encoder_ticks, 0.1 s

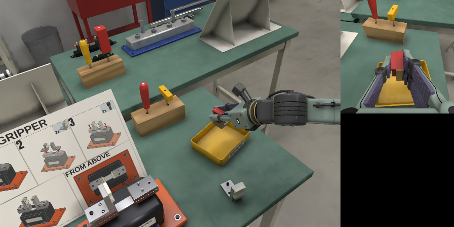R joints 85 88 -79 134 53 -63 -125, 750 -105 145, 82 2 -57, 2 -100 0, 19. Torso joints 615. Base. Camera 377 363 697, 59 -45 -67, -66 -75 -8
3018,3045,1144,3576,2647,1328,631,19,615,0,0,2048

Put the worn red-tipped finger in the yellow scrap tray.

3028,3023,1111,3576,2614,1345,623,9,615,0,0,2048
